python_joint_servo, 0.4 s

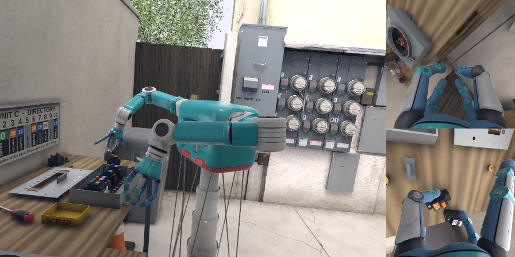R joints 75 88 -88 121 -110 64 -49, 433 -409 126, 30 -13 -95, 22 -95 20, 55, tips 0 -34 123, 96 0 109, 0 34 123, -97 0 108. L joints 67 82 -67 113 -109 71 -70, 501 391 184, 42 9 -90, -45 -85 -29, 27, tips 0 21 123, 21 0 123, 0 -20 123, -21 0 123. Torso joints 500. Base. Camera 693 1050 521, -47 -87 -17, -88 46 9
right.servo_j([1.300, 1.539, -1.530, 2.113, -1.917, 1.114, -0.848])
right.gripper.move(0.055)
right.move_thumb(0.000, -0.034, 0.123)
right.move_index(0.096, 0.000, 0.109)
right.move_middle(0.000, 0.034, 0.123)
right.move_ring(-0.097, 0.000, 0.108)
left.servo_j([1.171, 1.434, -1.163, 1.965, -1.898, 1.232, -1.226])
left.gripper.move(0.027)
left.move_thumb(0.000, 0.021, 0.123)
left.move_index(0.021, 0.000, 0.123)
left.move_middle(0.000, -0.020, 0.123)
left.move_ring(-0.021, 0.000, 0.123)
torso.move(0.500)
base.move(0.000, 0.000, 0.000)

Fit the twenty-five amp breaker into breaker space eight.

right.servo_j([1.362, 1.546, -1.620, 1.779, -1.591, 1.317, -1.615])
right.move_index(0.096, 0.000, 0.108)
right.move_ring(-0.096, 0.000, 0.108)
left.servo_j([1.172, 1.435, -1.162, 1.966, -1.898, 1.233, -1.225])
left.gripper.move(0.028)
